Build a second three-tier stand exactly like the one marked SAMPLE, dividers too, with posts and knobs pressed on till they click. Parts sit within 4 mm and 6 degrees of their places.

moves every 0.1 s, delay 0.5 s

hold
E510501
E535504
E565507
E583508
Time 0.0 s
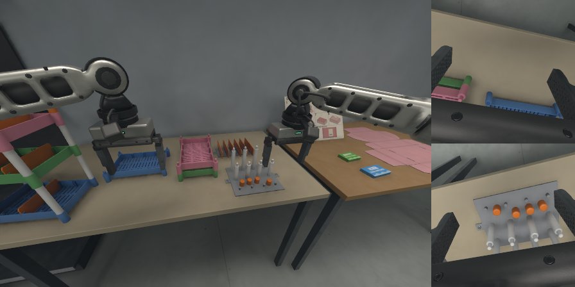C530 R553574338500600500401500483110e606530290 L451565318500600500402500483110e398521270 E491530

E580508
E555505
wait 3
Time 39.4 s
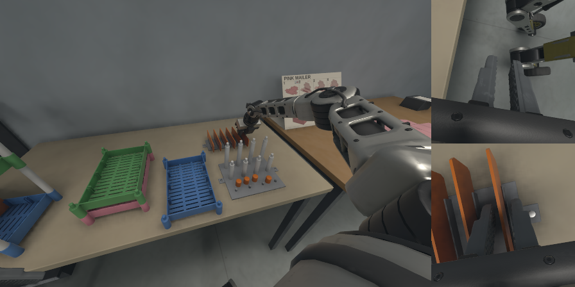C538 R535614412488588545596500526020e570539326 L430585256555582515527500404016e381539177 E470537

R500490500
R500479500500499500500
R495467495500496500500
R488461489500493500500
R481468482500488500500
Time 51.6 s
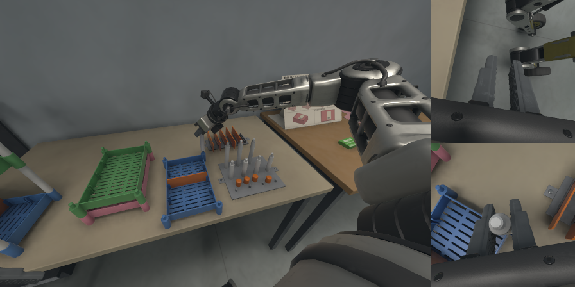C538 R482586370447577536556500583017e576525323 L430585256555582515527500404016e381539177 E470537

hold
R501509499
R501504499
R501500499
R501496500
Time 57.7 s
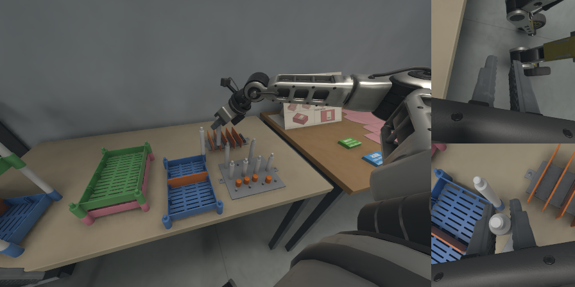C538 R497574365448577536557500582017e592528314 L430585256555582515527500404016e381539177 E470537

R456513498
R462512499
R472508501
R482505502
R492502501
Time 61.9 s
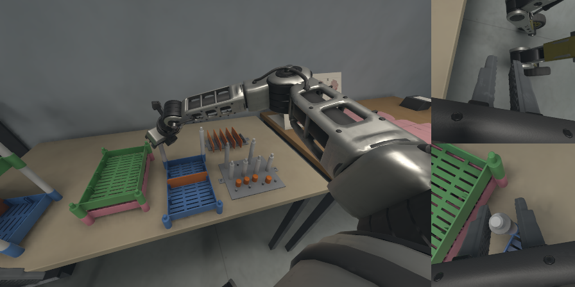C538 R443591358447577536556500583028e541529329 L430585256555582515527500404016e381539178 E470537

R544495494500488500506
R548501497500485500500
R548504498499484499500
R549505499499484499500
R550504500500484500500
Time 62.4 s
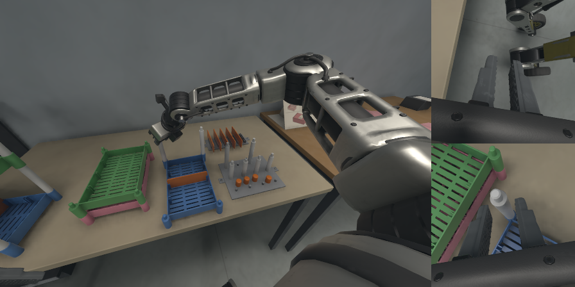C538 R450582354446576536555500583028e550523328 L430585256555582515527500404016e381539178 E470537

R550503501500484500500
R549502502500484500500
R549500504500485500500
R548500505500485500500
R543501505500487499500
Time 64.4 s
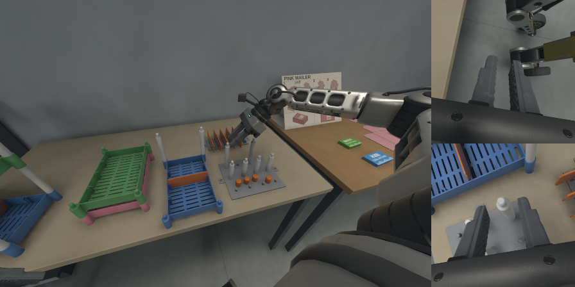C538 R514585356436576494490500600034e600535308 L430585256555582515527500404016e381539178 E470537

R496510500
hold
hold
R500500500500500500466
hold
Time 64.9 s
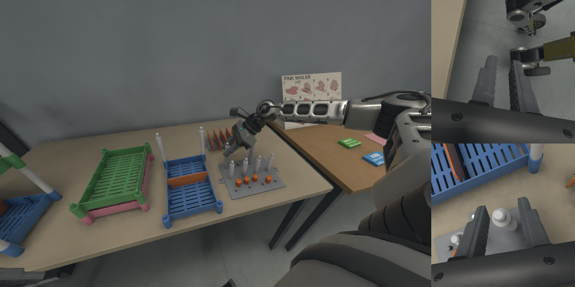C538 R508598355436577494490500599034e596537312 L430585256555582515527500404016e381539177 E470537

hold
hold
R500498500
R500491500
R499483498
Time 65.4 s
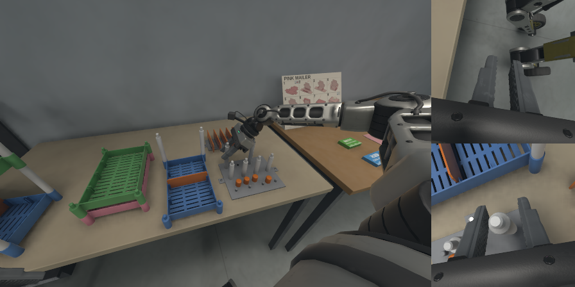C538 R507601355436577494490500600020e595538313 L430585256555582515527500404016e381539178 E470537

R494479487500496500500
R488480474500491500500e500492499
R485485463500487500500
R484489455499485500500
R486489451499485500500
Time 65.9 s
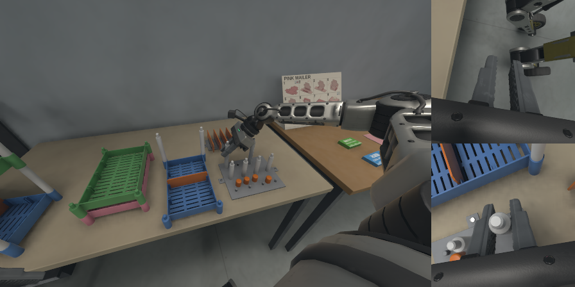C538 R507598355436576494490500600017e595538313 L430585256555582515527500404016e381539177 E470537

R489487450500485500500
R489486451500485500500
R487485454499486500500
R487487459499487500500
R489490465500489500500e490494507
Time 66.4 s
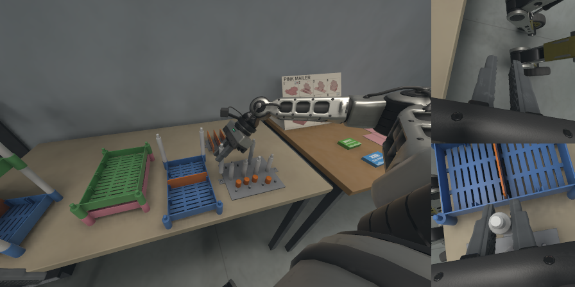C538 R500590336439577481470500595017e596536312 L430586256555582515527500404016e381539177 E470537

R495494475500493500500e495493503
R501498485499495500500
R503500493
hold
hold
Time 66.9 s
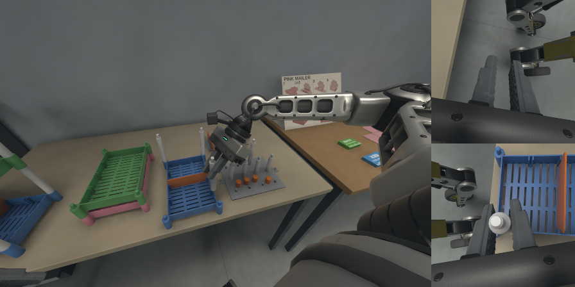C538 R494583312446577466447500585017e594534314 L430586256555582515527500404016e381539178 E470537

hold
R507502499
R514504497
R515508497
R511511497
R506512499
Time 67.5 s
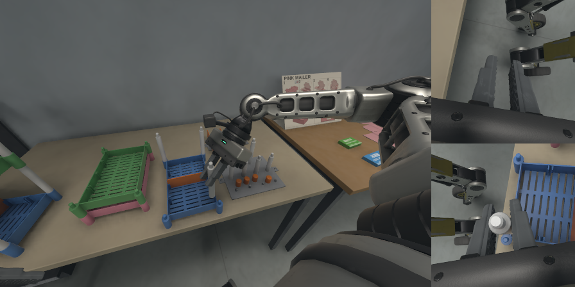C538 R494581306448577462442501581017e593532314 L430585256555582516527500404016e381539178 E470537

R502512500
R500512500
R500513500
R500515500
R500516500
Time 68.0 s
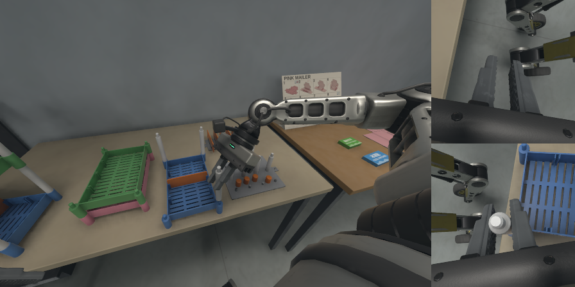C538 R499584305448576462442501581017e598534310 L430585256555582515527500404016e381539177 E470537

R500514500
R500513500
R500508500
R500503500
R500499500
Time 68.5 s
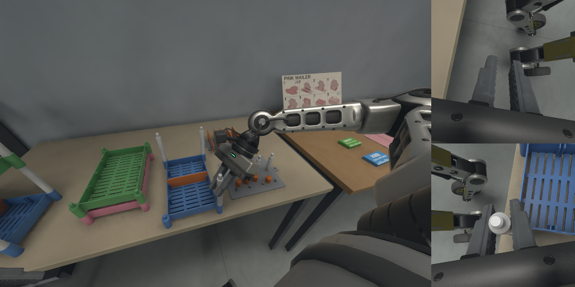C538 R500591305448576462442500581017e598535311 L429585256555582516527500404016e381539178 E470537

R500496500
R500495500
hold
hold
hold
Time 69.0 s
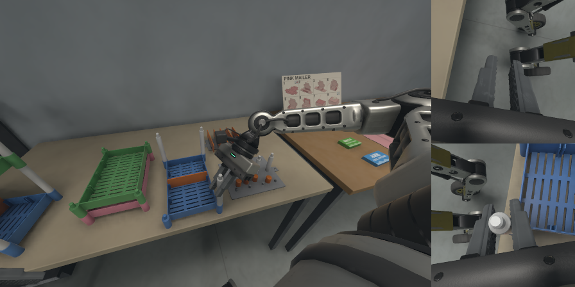C538 R500591305448576462442500581017e598536311 L430585256555582516527500404016e381539178 E470537

R500502500
R500504500501500501511
R500504500
hold
hold
hold
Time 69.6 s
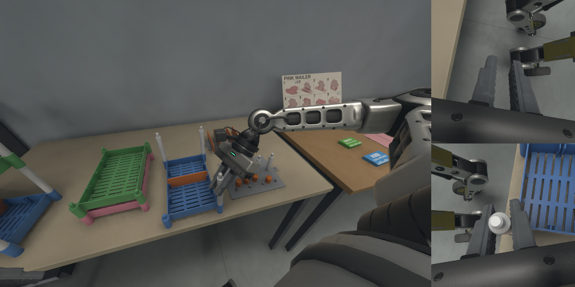C538 R500589305448577462442501581017e598535311 L430585256555582515527500404016e381539177 E470537

hold
R501498501
R507491505
R514483511
R520479516
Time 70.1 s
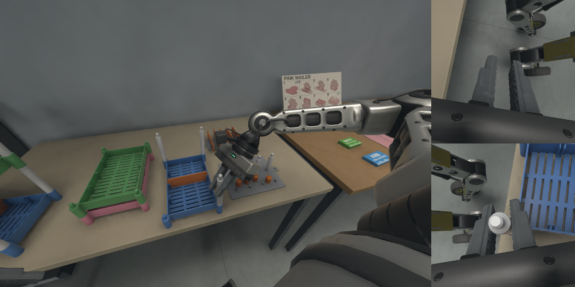C538 R500591305448576463442500581025e598536310 L430585256555582515527500404016e381539178 E470537

R523479522500501500500
R525487534500502500500
R526495544500503500506
R526500548499504499500
R526500550500504499500
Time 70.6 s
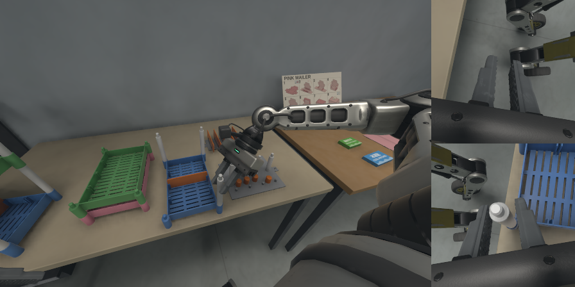C538 R503587307447576463442500581028e601535308 L430585256555582515527500404016e381539178 E470537

R525498550500504500500
R526497549500505500500e491494508
R528499547501505500500
R531502545501505499500
R531507539500504499500
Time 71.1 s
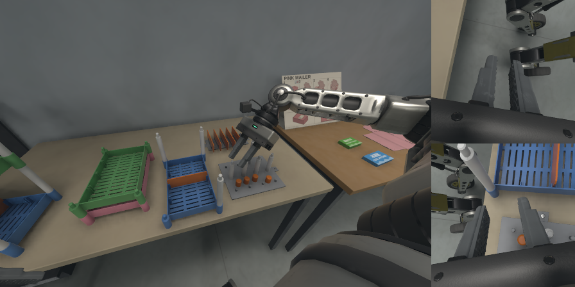C538 R517581327446576465446500584034e605536304 L430585256555582516527500404016e381539177 E470537

R527509532500503500500
R519510521500503500500
R510511512
R503507506501501499500
R500503502
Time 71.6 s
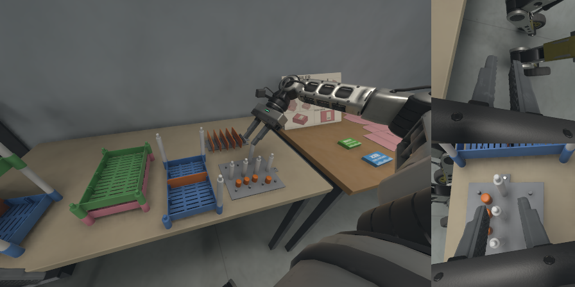C538 R532581353443576470453500588034e600535308 L430585256555582516527500404016e381539178 E470537

hold
hold
R496510498
R491520495
R488527494
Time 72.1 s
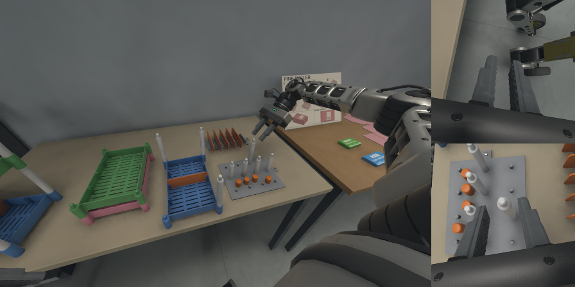C538 R541585364442576472457500590034e597536312 L430585256555582515527500404016e381539177 E470537

R488528494
R490525494
R492518496e497501503
R496510498
hold
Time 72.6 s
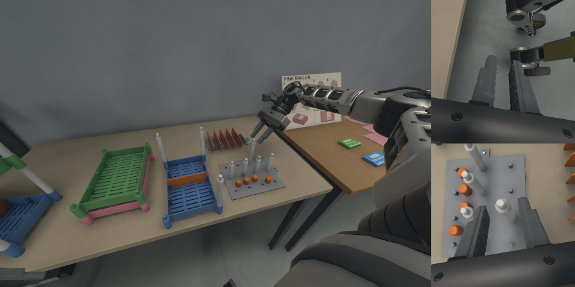C538 R539590363442577472457500590034e597537312 L430585256555582515527500404016e381539178 E470537

hold
R500499500500500500466
hold
hold
hold
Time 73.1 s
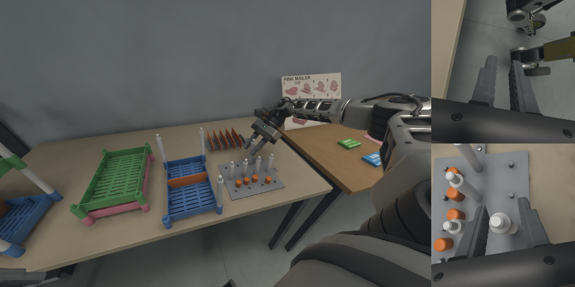C538 R534601360442577472457500590034e595539313 L430586256555582516527500404016e381539177 E470537

R500498500
R500490500
R497482499
R484479495
R470479490500499500500
R459482485500498500500
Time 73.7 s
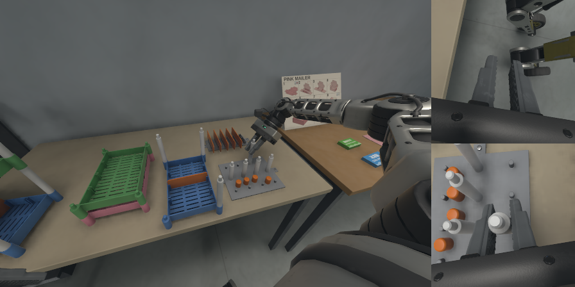C538 R534601360442577472457500590017e595539313 L430586256555582515527500404016e381539178 E470537

R454485481500498500500
R453487477500498500500e489493507
R456487473500498501500e490491507
R459486469
R462487465499498500500
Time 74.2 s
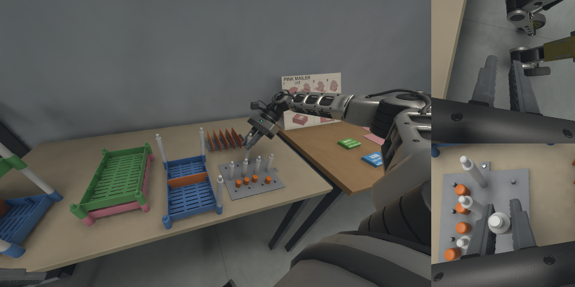C538 R527593358442577472456500590017e595537313 L430586256555582515527500404016e381539178 E470537

R464489462
R465491460500498500500
R467494459e487492507
R468497458500499501500e484492508
R469498457500499501500e483491508
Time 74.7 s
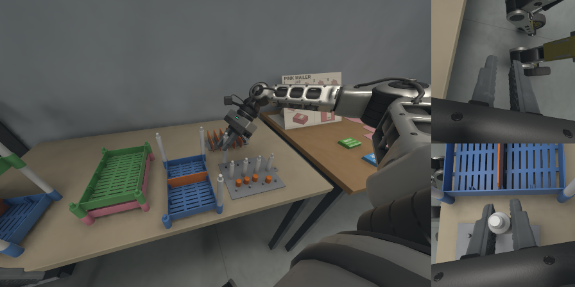C538 R503584344443577470453500588017e590533316 L430585256555582515527500404016e381539178 E470537

R470500457
R472501461500499500500
R475502467
R481502476
R487502485
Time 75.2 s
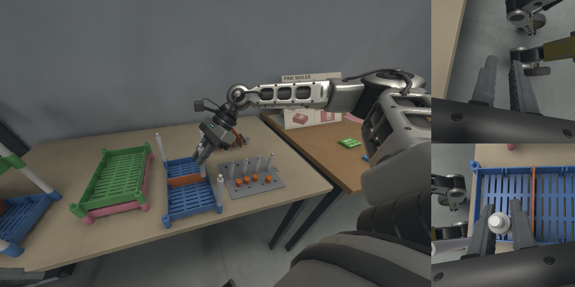C538 R484580322444577468451500587017e584529320 L430585256555582515527500404016e381539178 E470537

R493501493
R498500498500499500500
R500500500
hold
R498500499
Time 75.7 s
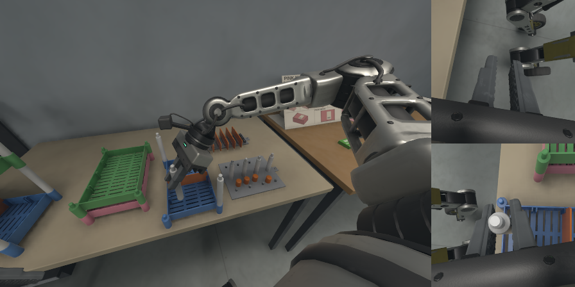C538 R470581303445577468450500586017e571524325 L430585256555582515527500404016e381539178 E470537

R491502492
R483504485e477491504
R481508483
R485511487
R492512493
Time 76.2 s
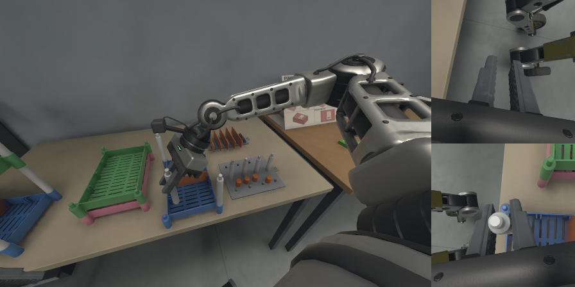C538 R468581301445577467449500586017e569524325 L430585256555582515527500404016e381539177 E470537

R498512498
R500511499
R500512500
R500515500
R500516500
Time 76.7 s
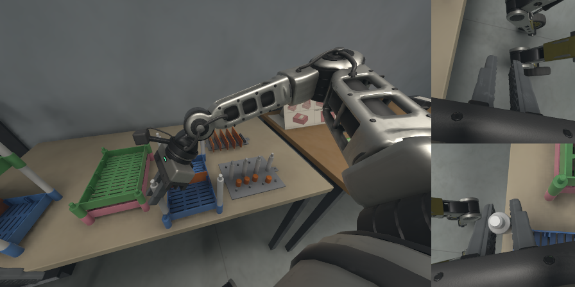C538 R461584294445577467449500586017e559521327 L430585256555582515527500404016e381539178 E470537

R501514500500500500500
R501512500
R501508500
R501503500
R501499500
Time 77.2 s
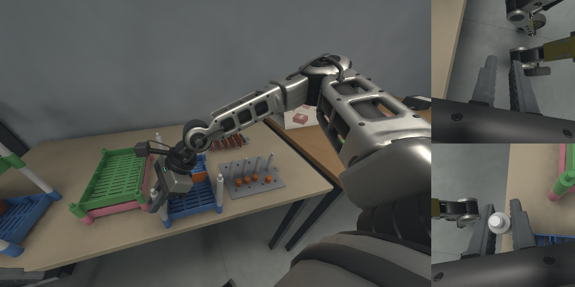C538 R460591293445577467449500586017e556524328 L430585256555582515527500404016e381539178 E470537

R501496500
R500495500
hold
hold
hold
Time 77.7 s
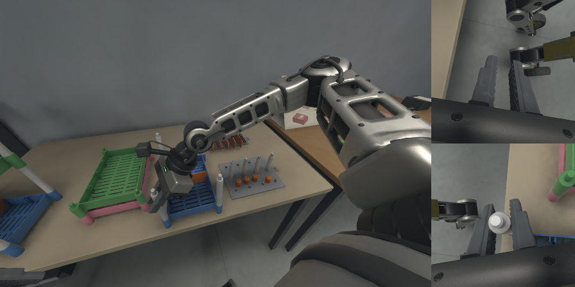C538 R460591294444576467449500586017e557525328 L430585256555582515527500404016e381539178 E470537

R500494500
R500490500
R500490501
R500493501
R501498501
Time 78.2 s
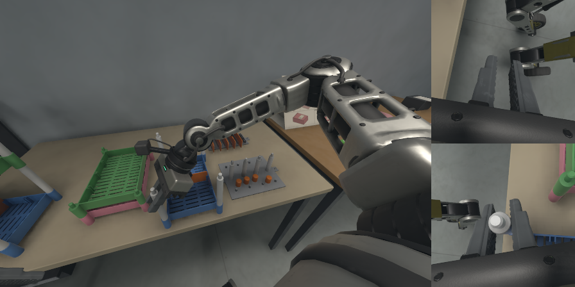C538 R460590293444576466449501586017e557525328 L430585256555582515527500404016e381539177 E470537

R501504501503500499500
R501509500
R500511500
R500515501
R500518501e495506502
